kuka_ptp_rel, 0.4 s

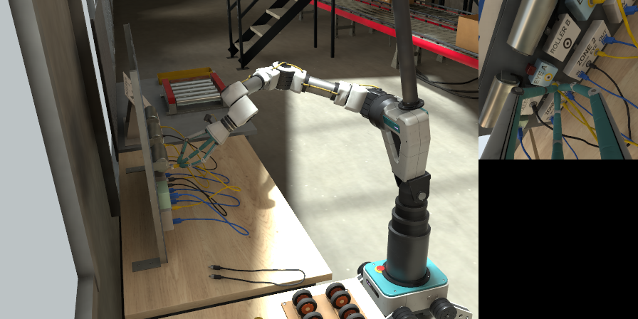R joints 121 28 -101 79 -120 60 62, 876 -85 212, 83 -1 -56, -56 0 -83, 4, tips 0 -8 198, 7 2 199, -9 3 199. Torso joints 212. Base. Camera 1006 1560 986, -18 -88 -43, -97 23 -7

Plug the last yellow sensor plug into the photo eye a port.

PTP_REL {A1 -0.71, A2 -1.03, A3 0.49, A4 -3.47, A5 0.79, A6 -1.10, A7 -2.42}
GRIP(0.0)
